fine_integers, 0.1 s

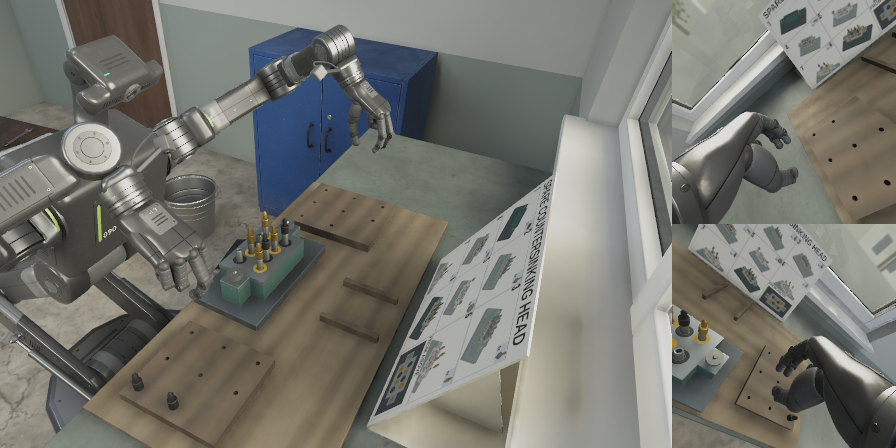R 493 -193 151, 3 -1 -100, 100 -4 3, 21, tips 15 29 124, 23 65 126, 6 65 125, -10 40 66, -21 39 59. L 564 345 164, 0 0 -100, -100 4 0, 37, tips 15 -21 124, 24 -72 125, 6 -73 125, -10 -40 66, -21 -39 60. Base. Camera 875 -550 633, -31 74 -60, 91 42 5
49281,-19348,15107,22433,21621,180,2099,1478,2887,12397,2345,6465,12573,633,6507,12525,-970,4024,6568,-2101,3947,5936,56387,34534,16423,21789,-22617,-63,3651,1501,-2087,12420,2406,-7218,12514,593,-7257,12524,-1004,-3973,6645,-2128,-3888,5978,0,0,0

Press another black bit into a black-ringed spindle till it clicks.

48453,-25143,14643,22507,21692,55,2090,1475,2899,12395,2346,6459,12575,618,6526,12512,-975,4029,6550,-2159,3964,5926,56387,34534,16402,21797,-22618,-68,3633,1557,-2096,12419,2427,-7225,12582,529,-7194,12545,-1004,-3944,6588,-2085,-3919,5906,-5,-13,-1
